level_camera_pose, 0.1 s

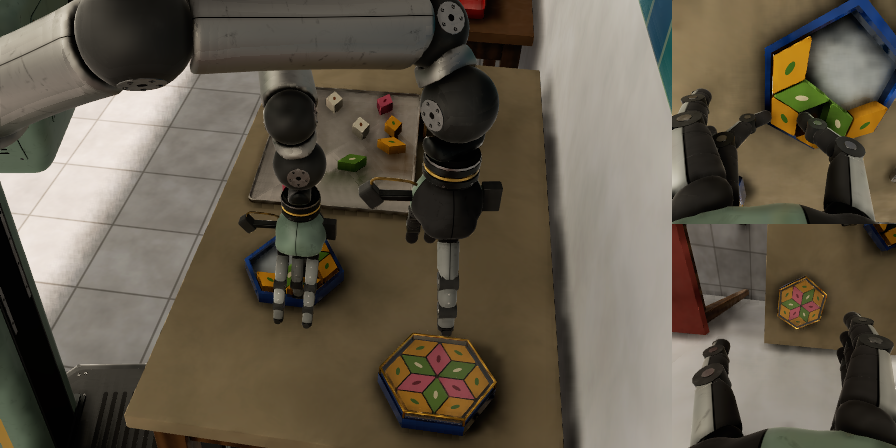R 123 649 664, 0 100 0, -3 0 100, 126, tips 0 -75 145, 23 74 147, 0 74 147, -23 74 147. L -49 903 906, 0 100 -1, 16 1 99, 29, tips 0 24 145, 23 -85 142, 0 -22 146, -23 -89 140. Base. Camera 1741, 0 65 76, 100 0 0
R531662416500600500497500600126t500500500i500500500m500500500r500500500 L488726476500600499516501599029t500500500i500500500m500500500r500500500 B500500500

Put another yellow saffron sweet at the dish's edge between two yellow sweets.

L488726477500600499516501599030m500499500r500499500
